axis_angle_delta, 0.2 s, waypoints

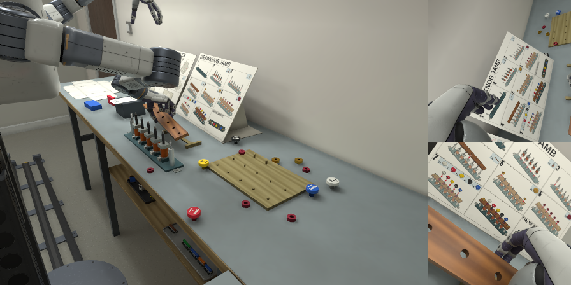R 481 116 82, 20 4 -98, 98 3 20, 48, tips 14 16 125, 24 78 126, 6 78 126, -10 42 56, -22 42 51. L 511 377 432, 0 0 -100, -77 64 0, 96, tips 15 12 123, 21 -106 124, 4 -106 125, -13 -107 122, -28 -104 102. Base. Camera 148 -1027 509, 40 81 -42, 90 -44 -1

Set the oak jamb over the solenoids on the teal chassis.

right position: -1.7 -2.1 4.9; rotation: -0.18 0.86 0.48 4.3; gripper: 3.3; thumb: 0.2 3.3 -0.9; index: -0.1 -1.7 -0.3; middle: 0.0 -1.6 -0.5; ring: -0.1 0.1 -0.1; little: 0.0 0.0 0.1
left position: 0.0 0.0 0.0
base: 0.0 0.0 0.0
